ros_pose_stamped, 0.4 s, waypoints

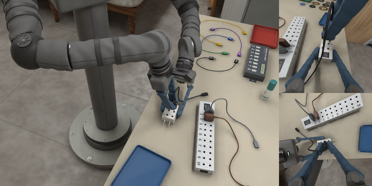R 571 46 97, 13 25 -96, 62 -77 -12, 12. L 551 68 22, 51 -63 -58, -78 -63 0, 44. Camera 1015 -341 762, -59 35 -73, 50 86 0
right_pose: {position: {x: 0.5714, y: 0.0464, z: 0.0974}, orientation: {x: -0.936, y: -0.321, z: -0.102, w: 0.099}}
right_gripper: {position: 0.0124}
left_pose: {position: {x: 0.5508, y: 0.0683, z: 0.0219}, orientation: {x: 0.802, y: -0.383, z: 0.413, w: 0.197}}
left_gripper: {position: 0.0440}

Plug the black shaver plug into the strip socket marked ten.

right_pose: {position: {x: 0.5821, y: 0.0320, z: 0.0988}, orientation: {x: -0.933, y: -0.310, z: -0.080, w: 0.163}}
right_gripper: {position: 0.0000}
left_pose: {position: {x: 0.5502, y: 0.0686, z: 0.0199}, orientation: {x: 0.804, y: -0.385, z: 0.410, w: 0.195}}
left_gripper: {position: 0.0342}
